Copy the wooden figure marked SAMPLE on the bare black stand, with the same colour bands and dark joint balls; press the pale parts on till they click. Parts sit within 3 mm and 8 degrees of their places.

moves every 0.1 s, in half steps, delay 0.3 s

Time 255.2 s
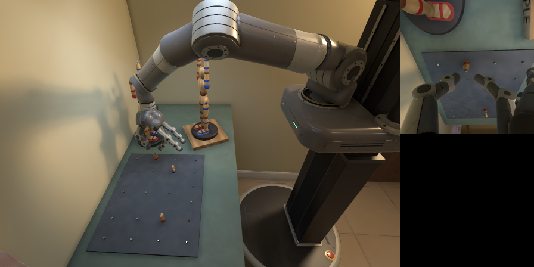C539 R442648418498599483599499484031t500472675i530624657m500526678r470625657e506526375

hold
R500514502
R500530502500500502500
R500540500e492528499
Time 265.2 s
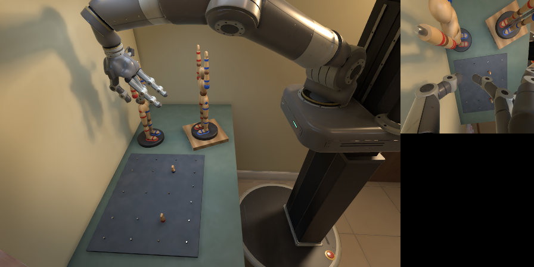C539 R434596422505598518597500475020t500477676i530623658m500521678r470620661e517513359

R563594451524490494500r500503497
R561596451522490496500r500506494
R555596452520490497500
R547596454518492497500
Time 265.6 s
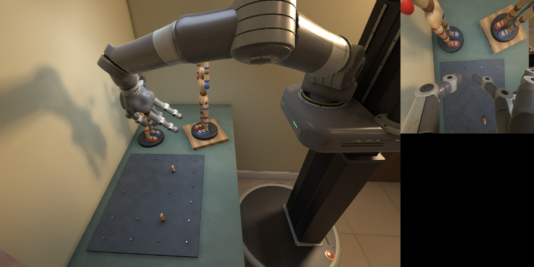C539 R448617411505593536599501484021t500477676i530623659m500521678r470618663e527523337

R539592457516494497500
R529582464512496497500
R520560474508496499500
R513536485504498500500
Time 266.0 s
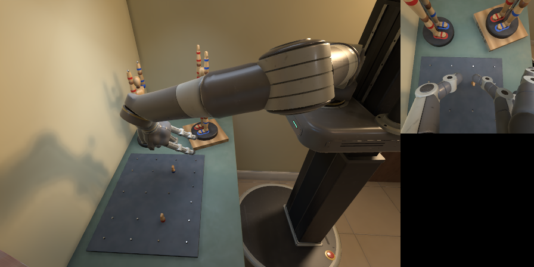C539 R459638401505587550600500490021t500477676i530623659m500521678r470619662e536539323

R505516492
hold
hold
hold
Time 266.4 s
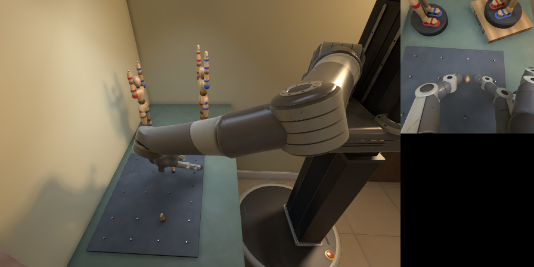C539 R463649396504584555600500492021t500477676i530623659m500521678r470619662e539547319

R500514502500502500500
R500530504500504500500
R500540504500504500500
R500540500t500504500i500502498m500496500
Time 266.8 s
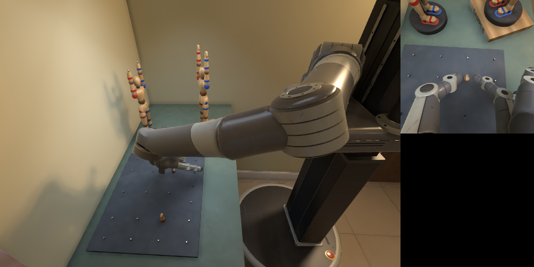C539 R463650396504584554600500492021t500477676i530623659m500521678r470619662e539548319

R502532500t500505500
R500518500t500505500m500496500
R500508500t500505500m500496500
Rt500505500m500496500
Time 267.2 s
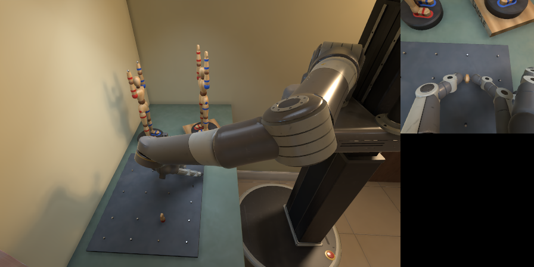C539 R463659397506584554599500490016t500479676i530622659m500518678r470619662e537554320

Rt500505500m500496500
Rt500505500m500496500
Rt500501500m500499500
Rt500508497i500501499m500488495r500504496
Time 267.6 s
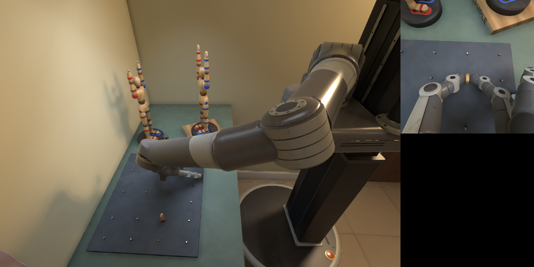C539 R463660397505584554599500490007t500484676i530622659m500515678r470619662e537554320

R500492500t500515492i500497502m500475487r500501500
R500484500t500522488i500494505m500467481r500497503
R500472502t500521489i500492506m500468482r500494505
R500466502i500494504r500492506
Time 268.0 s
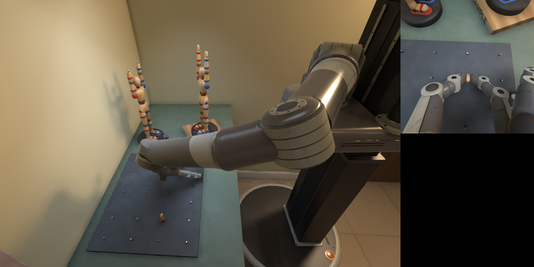C539 R463659397505584554599500490002t500487676i530620661m500512677r470618663e537554320

R500476500i500496503r500493505
R500492500500502498500i500499500
R500500500
R500502500500500500500i500501499r500501499
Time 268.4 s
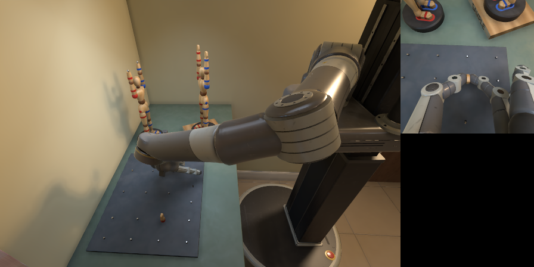C539 R463653397505584554599500490001t500488675i530607671m500512677r470609669e538550319

Ri500495503
Ri500493504
R500498500
R500488500
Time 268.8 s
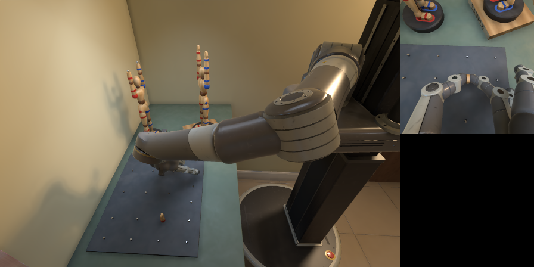C539 R463653397506584554599500489001t500488675i530607670m500512677r470604673e538550320

R500476502i500496502
R501456508
R503434518
R506416534
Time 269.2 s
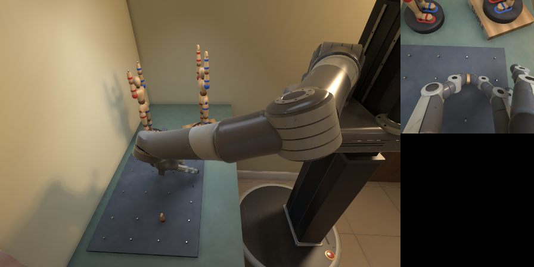C539 R463651397506584554599500490001t500488675i530601674m500512677r470603673e538548320

R510408549500502498500i500498501
R511402561
R511400567500502498500
R513400569
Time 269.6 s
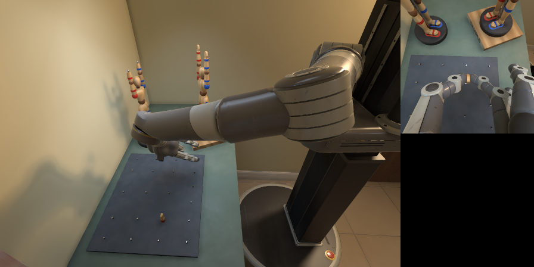C539 R465634404506584554599500489001t500488675i530598675m500512677r470603673e539536321

R511402571502502498500
R503404572
R491408571502502498500
R471412570
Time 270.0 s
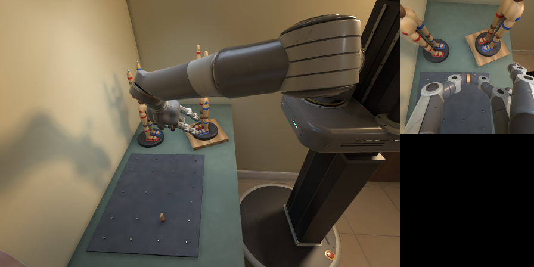C539 R467611419507584553599499489001t500488675i530597676m500512677r470603673e538521327

R455418571500502498500
R443424572500502498500
R437426573502502498500
R435426571
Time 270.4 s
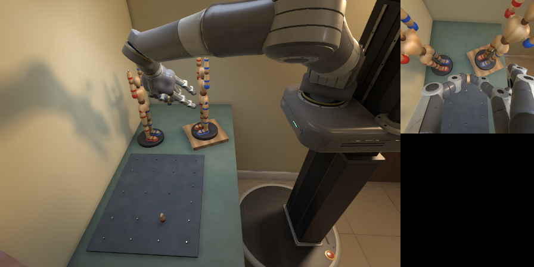C539 R461592434509584553599498487001t500488675i530597676m500512677r470603673e531513338

R435426571500502500500
R435424573
R435426573500500500500
R439436567500500500500
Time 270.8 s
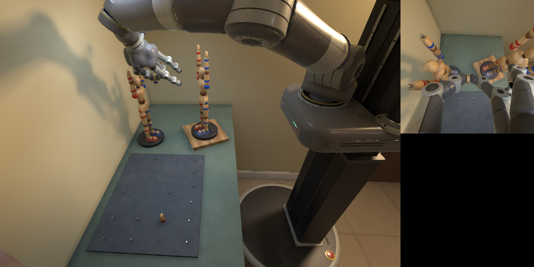C539 R447575450511584553599496486001t500488675i530597676m500512677r470603673e519512356

R446448558
R459472543
R474492528500500502500
R487506511
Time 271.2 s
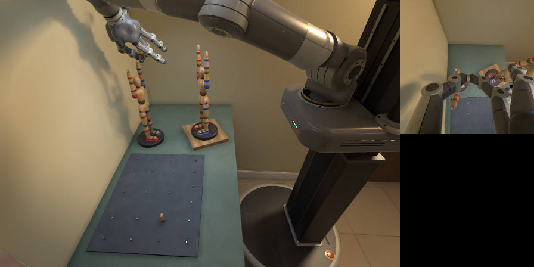C539 R434560465513584553599495485001t500488675i530597676m500512677r470603673e510514379

R496512500
R500508498
hold
hold
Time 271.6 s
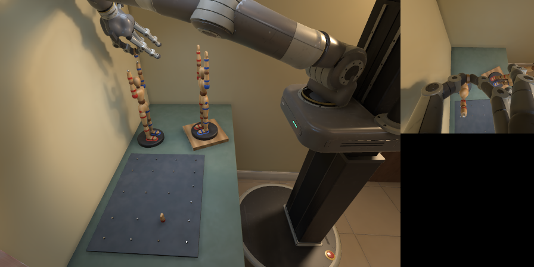C539 R430560468512584553599495484001t500488675i530597676m500512677r470603673e507516385

R498506502
R496512502
R498514502
R500512502
